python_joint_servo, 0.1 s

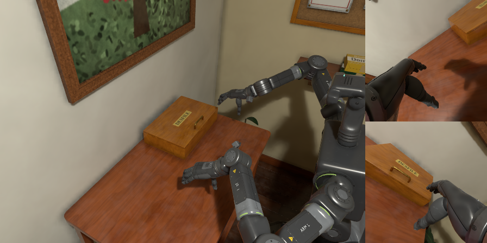R joints 137 54 -122 116 60 -60 76, 563 -239 162, 23 -1 -97, 97 -6 23, 96, tips 15 -12 123, 21 105 124, 4 107 125, -12 107 122, -28 104 102. L joints 116 67 -93 126 63 -80 69, 490 270 152, 11 1 -99, -98 -14 -11, 96, tips 15 12 123, 21 -101 126, 4 -106 126, -13 -106 122, -28 -101 104. Torso joints 184. Camera 237 894 982, 37 -69 -62, -88 -47 0
right.servo_j([2.383, 0.945, -2.127, 2.030, 1.042, -1.043, 1.325])
right.gripper.move(0.096)
right.move_thumb(0.015, -0.012, 0.123)
right.move_index(0.021, 0.105, 0.124)
right.move_middle(0.004, 0.107, 0.125)
right.move_ring(-0.012, 0.107, 0.122)
right.move_little(-0.028, 0.104, 0.102)
left.servo_j([2.032, 1.174, -1.622, 2.207, 1.098, -1.391, 1.205])
left.gripper.move(0.096)
left.move_thumb(0.015, 0.012, 0.123)
left.move_index(0.021, -0.101, 0.126)
left.move_middle(0.004, -0.106, 0.126)
left.move_ring(-0.013, -0.106, 0.122)
left.move_little(-0.028, -0.101, 0.104)
torso.move(0.184)

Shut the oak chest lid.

right.servo_j([2.416, 0.977, -2.117, 2.072, 1.086, -1.083, 1.301])
right.move_index(0.021, 0.106, 0.125)
right.move_ring(-0.012, 0.106, 0.122)
right.move_little(-0.028, 0.105, 0.102)
left.move_index(0.021, -0.105, 0.124)
left.move_little(-0.028, -0.105, 0.102)
